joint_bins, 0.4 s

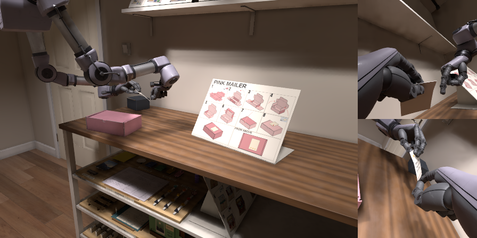R joints 21 5 80 54 -87 -73, 531 -157 925, 5 23 -97, 24 94 24, 0, tips 33 78 95, 26 110 121, 5 40 64, -11 38 59, -27 36 55. L joints 1 -2 81 111 -52 -91, 500 3 965, 45 -81 -38, -48 14 -87, 0, tips 15 -43 124, 21 -54 125, 5 -54 125, -12 -43 55, -28 -40 51. Torso joints 673. Base. Camera -136 -1226 1217, 58 76 -29, 80 -60 2

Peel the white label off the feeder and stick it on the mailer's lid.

129 128 127 128 128 128 0 128 128 128 128 128 128 128 128 128 128 128 128 128 128 128 131 121 124 120 123 128 0 129 131 130 128 128 128 128 127 129 128 128 128 128 128 128 128 128 128 128
